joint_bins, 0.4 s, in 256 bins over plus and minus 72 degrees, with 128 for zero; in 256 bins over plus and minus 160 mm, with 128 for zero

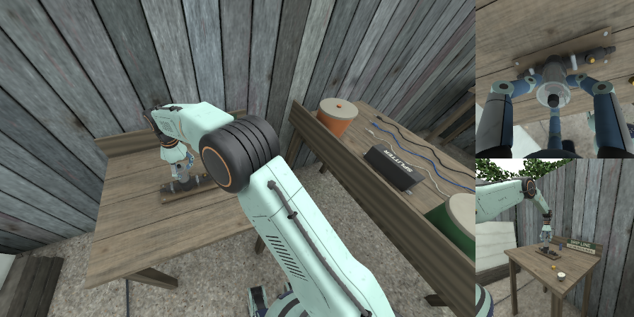R joints -38 46 61 -5 67 163, 496 391 143, 0 1 -100, -56 -83 0, 45, tips 0 -31 146, 25 14 146, -27 16 146. Torso joints 273. Base. Camera 51 202 699, 65 -7 -76, -10 -99 0

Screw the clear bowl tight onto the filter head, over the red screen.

128 128 128 128 128 70 102 128 116 130 142 134 131 115 136 131 128 128 128 128
